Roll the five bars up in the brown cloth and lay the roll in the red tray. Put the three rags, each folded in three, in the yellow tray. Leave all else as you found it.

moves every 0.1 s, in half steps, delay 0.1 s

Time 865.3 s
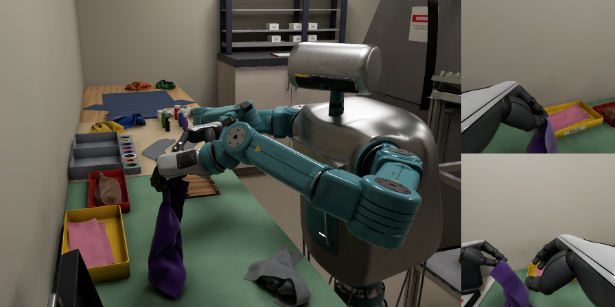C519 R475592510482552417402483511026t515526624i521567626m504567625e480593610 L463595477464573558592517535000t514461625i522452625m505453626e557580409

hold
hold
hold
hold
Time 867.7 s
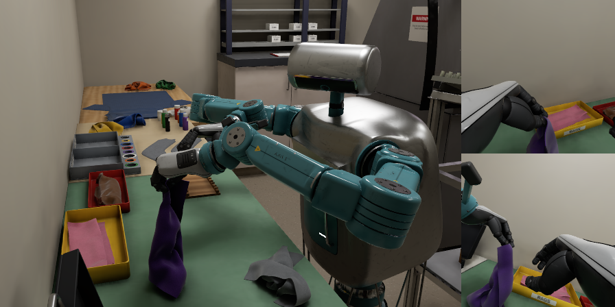C519 R477595507467576445414451485026t515526624i521567626m504567625e479580601 L463595477464573558592517535000t514461625i522452625m505453626e556580409

R506504492527494520500e505466478
R508504492530492522500e507466476
R508506492530492522500
R508506492527494520500
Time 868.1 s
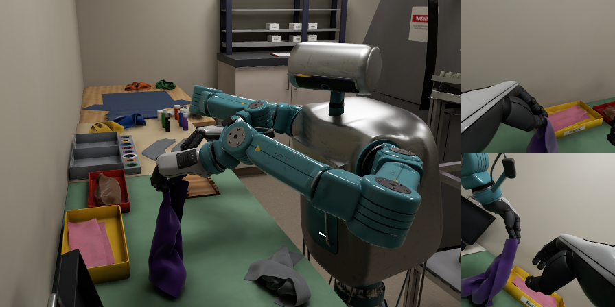C519 R478596506456581460424443469026t515526624i521567626m504567625e480573596 L463595477464573558592517535000t514461625i522452625m505453626e557580409

R508506492527494520500
R506506492529492520500
R506506492529492520500
R508506492530494522500e510470473
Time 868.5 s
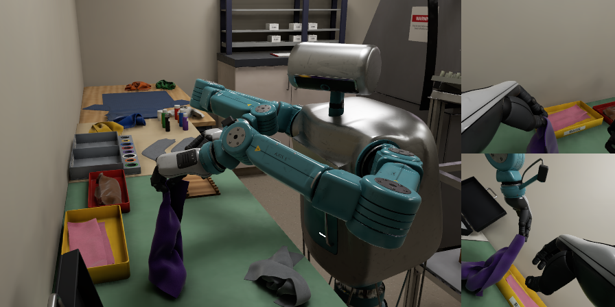C519 R479598505446580474435441453026t515526624i521567626m504567625e481568590 L463595477464573558592517535000t514461625i522452625m505453626e556580409

R510504489528494522500e517468467
R508504484527492520500
R507506480529492520500
R508504475529494520500
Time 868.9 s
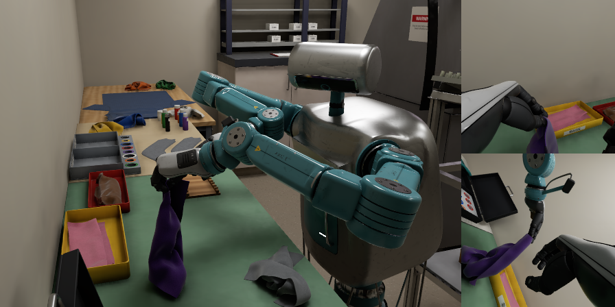C519 R481599503434574488447443437026t515526624i521567626m504567625e484562584 L463595477464573558592517535000t514461625i522452625m505453626e557580409

R510502475528494522500
R510502475528492522500
R510502475527492520500e524476461
R510504473527494520500e527478457
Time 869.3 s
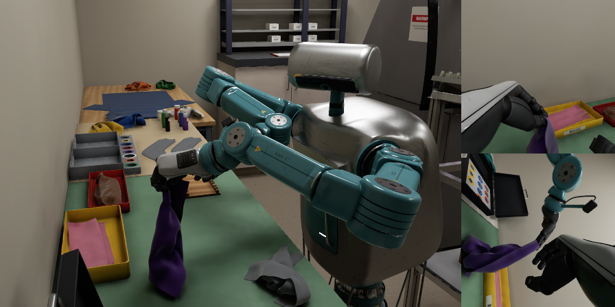C519 R482599498423564500459451423026t515526624i521567626m504567625e488558574 L463595477464573558592517535000t514461625i522452625m505453626e557580409

R510504473529494520500
R510504475529492520500e516496465
R508502475528492522500e511508467
R508504475528492522500e506520466
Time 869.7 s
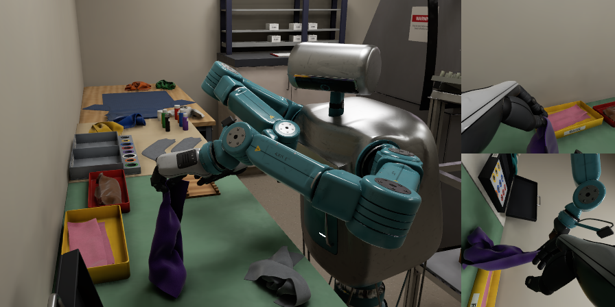C519 R484599493414551508470464412026t515526624i521567626m504567625e493555566 L463595477464573558592517535000t514461625i522452625m505453626e556580409

R508506475527492520500e507520468
R508504475527492520500e506518472
R507502478530494522500i500499500e506520472
R507502476530494522500e506518474
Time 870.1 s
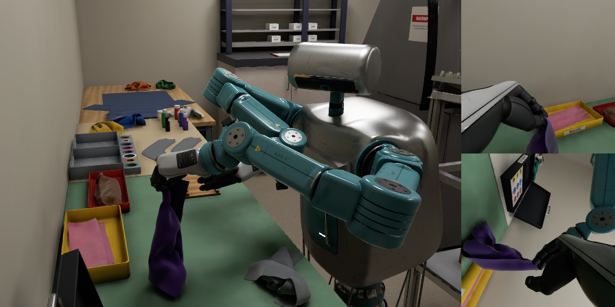C519 R485599488407534512480479404026t515526624i521567626m504567625e495559559 L463595477464573558592517535000t514461625i522452625m505453626e556580409

R504502474527492520500e508516475
R500500473527492520500t500501500e509514477
R500500473527492520500m500499500e507514480
R500500475528492522500t500503499i500497499e506518480
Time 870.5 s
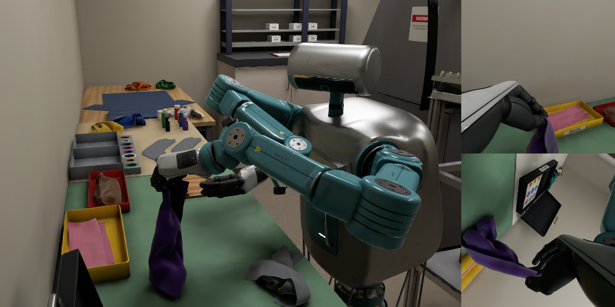C519 R486599482402517513486498401026t515526624i521567626m504567625e496562553 L463595477464573558592517535000t514461625i522452625m505453626e556580409

R499500478527494520500t500501500i500499500e503516485
R499500486517496512500i500501500e502510491 L500500500
Ri500501500
Ri500501500
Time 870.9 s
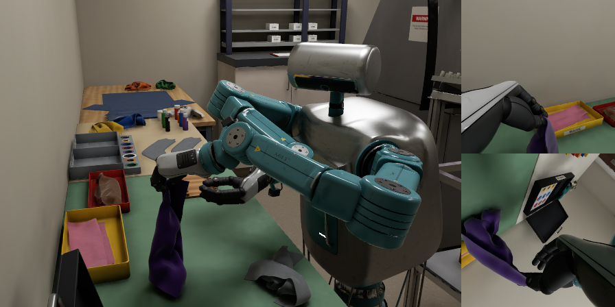C519 R486598478401501510490514402023t516528624i521565625m504566625e497565550 L463595477464573558592517535000t514461625i522452625m505453626e556580409

R500498500
hold
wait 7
R498500500e496508501
R494500501e491514504
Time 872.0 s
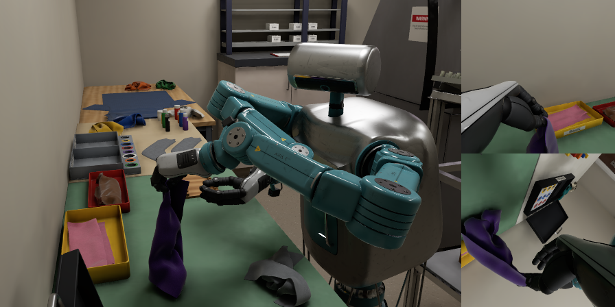C519 R486598478401501510490514402024t516528624i521566625m504566625e497565550 L463595477464573558592517535000t514461625i522452625m505453626e556580409

R486500501e484516512
R478500503e483518514
R474500502e479524517
R470502503e478532518
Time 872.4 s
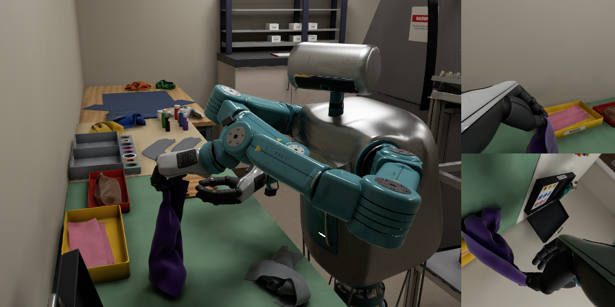C519 R483598478401501510490514402024t516528624i521566625m504566625e495569552 L463595477464573558592518535000t514461625i522452625m505453626e557580409

R470502503e478530520
R470500503e480532519
R470500503e482532519
R472502505e484530518
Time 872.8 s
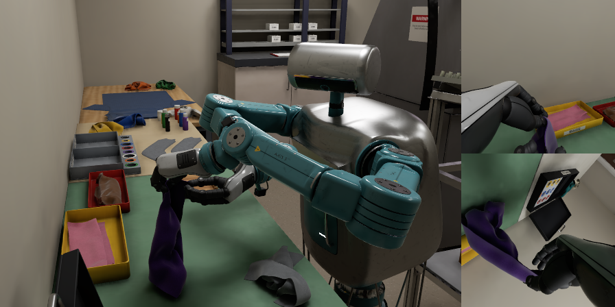C519 R477598478401501510490514402024t516528624i521566625m504566625e490575556 L463595477464573558592517535000t514461625i522452625m505453626e557580409

R482502502e490520511
Re497510503
R500498500
hold
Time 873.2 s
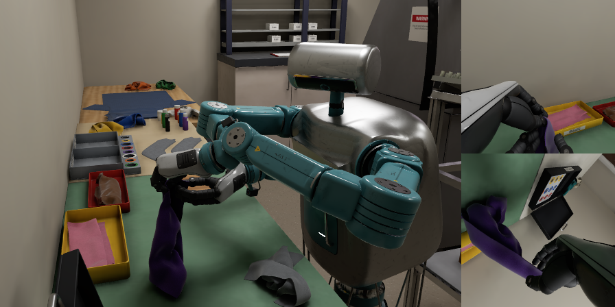C519 R473599479401501510490514402024t516528624i521566625m504566625e488580558 L463595477464573558592517535000t514461625i522452625m505453626e557580409

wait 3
Rt500502500i500497500m500497500
Rt500504500i500495500m500495500
Ri500495500m500495500
Rt499503500i500495500m500495500
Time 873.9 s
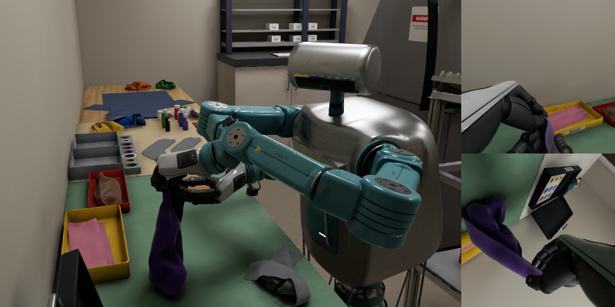C519 R473598479401501510490514402019t516529624i521564625m504564625e488580558 L463595477464573558592517535000t514461625i522452625m505453626e557580409

Rt499503500i500495500m500495500
Rt500503500i500495500m500495500
Rt500503500i500495500m500495500
Rt500504500i500494500m500495500
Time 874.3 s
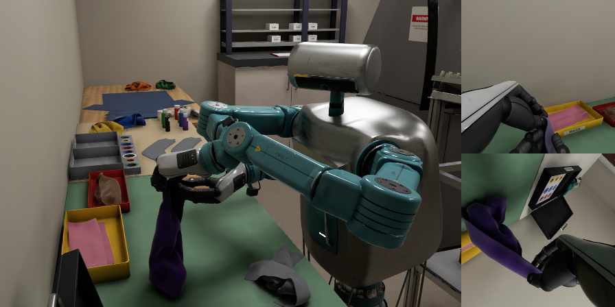C519 R473598479401501510490514402009t515533624i521558626m504558625e488580558 L463595477464573558592517535000t514461625i522452625m505453626e557580409

Ri500494500m500495500
Rt500504500i500494499m500495499
Rt500504501i500494499m500494500
Rt500504500i500495499m500495500
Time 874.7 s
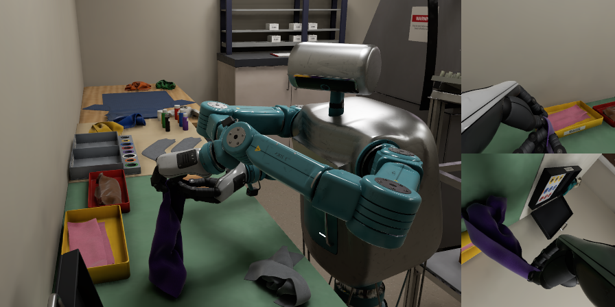C519 R473598479401501510490514402000t515537624i521551626m504552625e488580558 L463595477464573558592517535000t514461625i522452625m505453626e557580409

Rt500506500
Rt500508499
Rt500509497i499496498m500497498
Rt501517494i499490496m501494497
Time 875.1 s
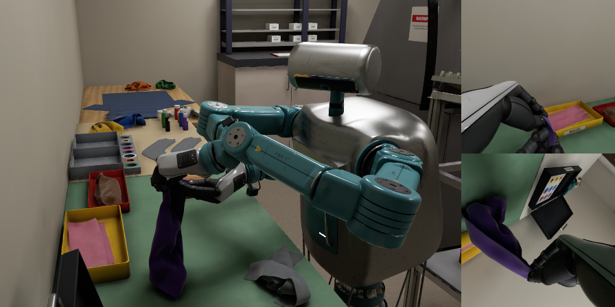C519 R473598479401501510490514402000t515537626i521549625m504549626e488580558 L463595477464573558592517535000t514461625i522452625m505453626e557580409

Rt502524491i498486494m501491496
Rt502525491i498486494m501491496
Rt502525490
hold
hold
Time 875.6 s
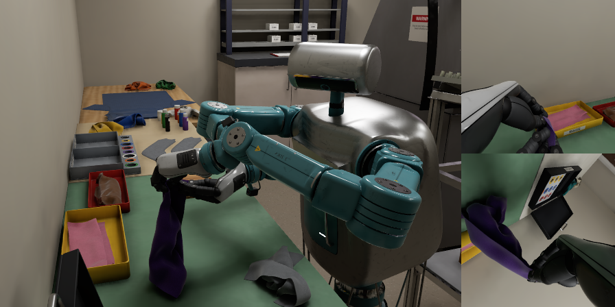C519 R473598479401501510490514402000t515538625i521548625m503547626e488580558 L463595477464573558592517535000t514461625i522452625m505453626e557580409

hold
hold
Rm502493496
hold
hold
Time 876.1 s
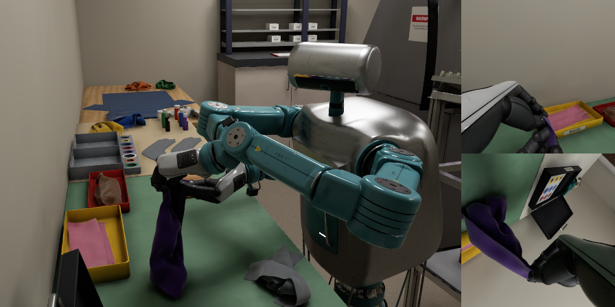C519 R473598479401501510490514402000t515539625i521548625m504547626e488580558 L463595477464573558592517535000t514461625i522452625m505453626e557580409

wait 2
Lt503481493i498510495m500506496
Lt503484495i498508497m500505497
Lt502487496i498506498m500504498
Lt502489497i498506498
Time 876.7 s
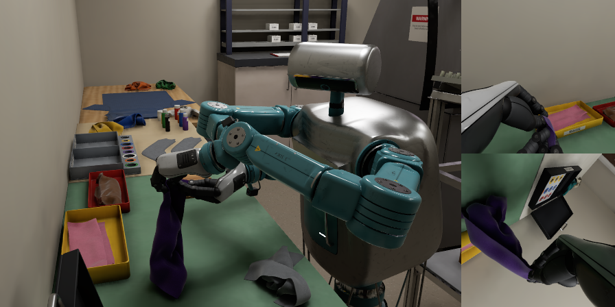C519 R473598479401501510490514402000t515539625i521548625m504547626e488580558 L463595477464573558592517535000t514461625i523452625m504452626e557580409

Lt502490497i499505498m501503498
Lt502491497
Li499504498
Lt502493498
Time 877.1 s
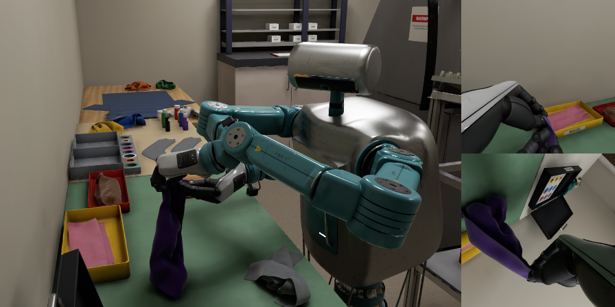C519 R473598479401501510490514402000t515539625i521548625m504547626e488580558 L463595477464573558592517535000t514461625i522451625m504452626e557580409

Lm500503499
Li499504499
hold
hold
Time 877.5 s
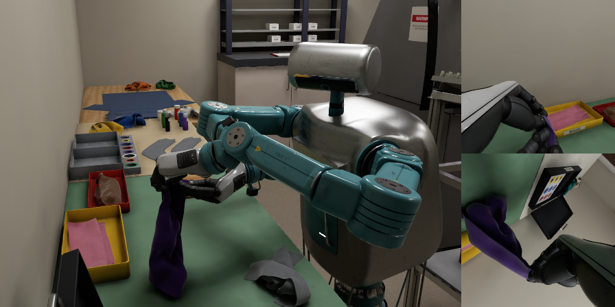C519 R473598479401501510490514402000t515539625i521548625m504547626e488580558 L463595477464573558592517535000t514461625i522450625m504452626e557580409

Lt501493498
hold
R499500502500500498500e495512505 L500500500500502500500
R498498507497498497500e492516510 L500500500500506500500
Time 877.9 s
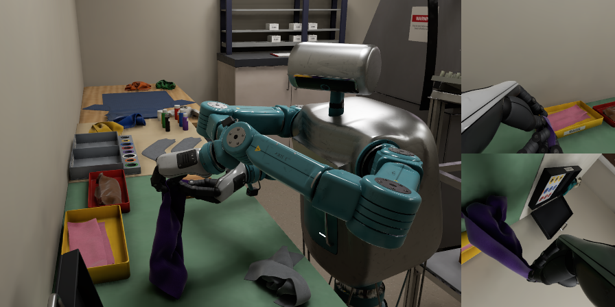C519 R473598479401501510490514402000t515539625i521548625m504547626e488580558 L463595477464573558592517534000t514461625i522451625m504452626e557580409

R493496514496498493500 L498500499498510499500
R493492520493498489500 L498500499498514499500
R492492525493498487500 L500500500498518499500
R492494525493496487500 L500500498498518500500t501493498
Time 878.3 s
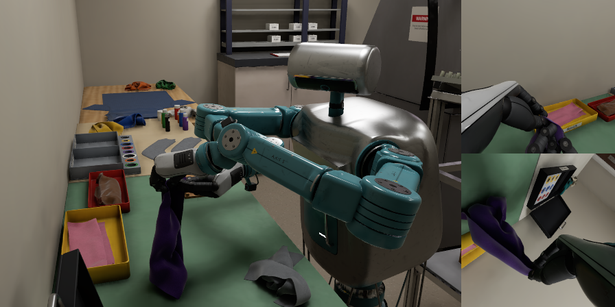C519 R472597482401508508493511401000t515539625i521548625m504548626e485582562 L463595477470574560595517526000t514462625i522451625m504452626e557580409

R490492525493496487500 L498498499498516500500
R492490525492496485500 L498500499498516499500
R493486524492496483500 L497500497498516499500
R493482524490496484500 L497500497498514500500
